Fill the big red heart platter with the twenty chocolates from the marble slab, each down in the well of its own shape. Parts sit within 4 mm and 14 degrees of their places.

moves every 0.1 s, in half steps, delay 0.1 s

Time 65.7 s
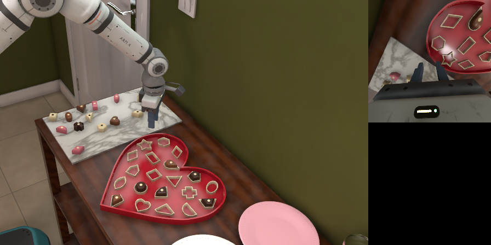C539 R487704505500600500477500403032e422585474

R442518597502512501500
R457522570502510501500
R473520545
R487512518
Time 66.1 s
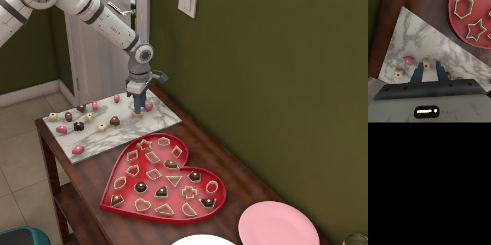C539 R475707524500600500469500405032e417586484

R495504506
hold
hold
hold
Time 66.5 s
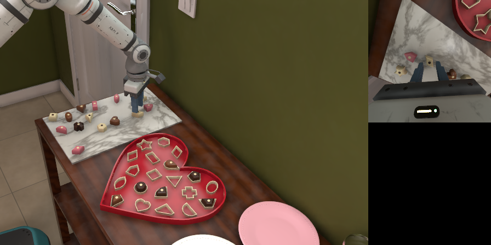C539 R473708526500600500468500405032e416587486

R501512498500504500500
R501524498
R500530500
R500524500
R500514500
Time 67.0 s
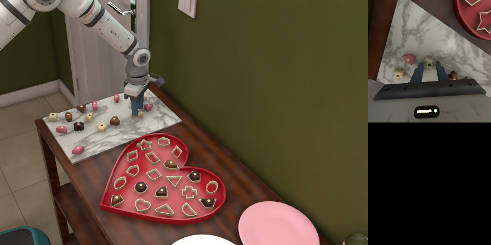C539 R473712526500600500467500406032e418589487

hold
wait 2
R500498500500500500485
hold
hold
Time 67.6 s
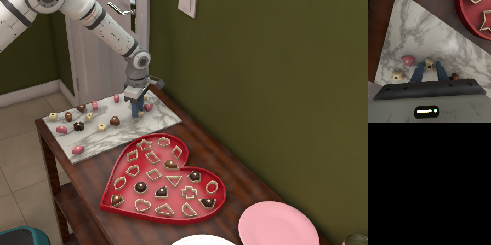C539 R473714526500600500467500406032e418590487

hold
hold
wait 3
R498482499
R501466498
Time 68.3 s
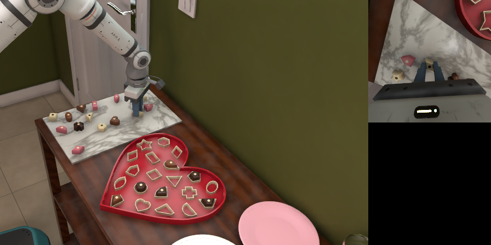C539 R473714526500600500467500406019e418590487

R507454490500492500500
R517458477500480500500
R535468457500460500500
R549478437497444501500
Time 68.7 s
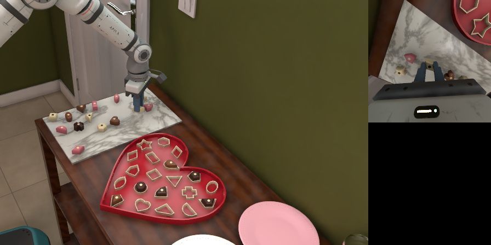C539 R475706524500600500472500404019e417586484

R561490420497430501500
R566496414500422500500
R570500411500418500500
R570500411498418499500
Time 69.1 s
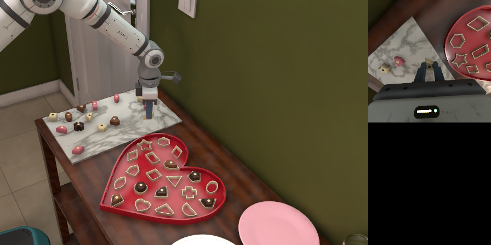C539 R486704510500600500517500401019e422587476

R570502411498418499500
R569502413498418499500
R565510417498424499500
R555520428498432499500
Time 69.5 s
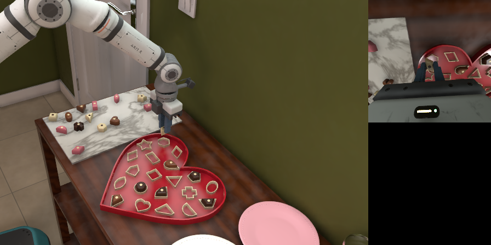C539 R500704492500600500567500426019e429591467

R540524448500450500500
R526520468500468500500
R511512485
R504504495
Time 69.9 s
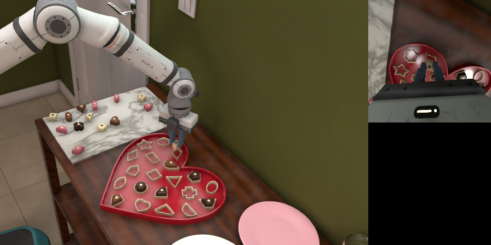C539 R509708481499600500590501455019e435597462

hold
hold
hold
R500510500500498500500
R500522500
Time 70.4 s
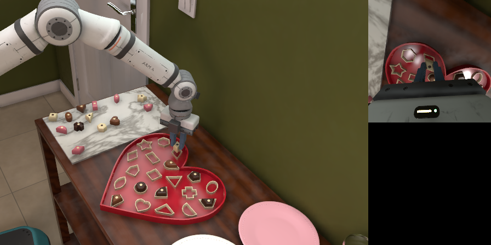C539 R510709481500600500590500457019e435597462

R500528500500498500500
R502522501
R500512500
hold
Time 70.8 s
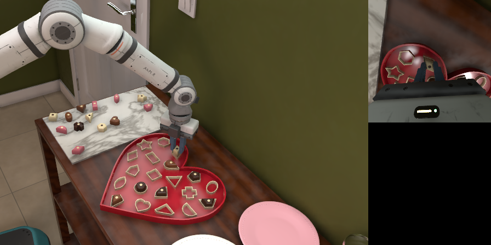C539 R510713481500600500591500458019e437600462

hold
hold
R500500500500500500507
hold
hold
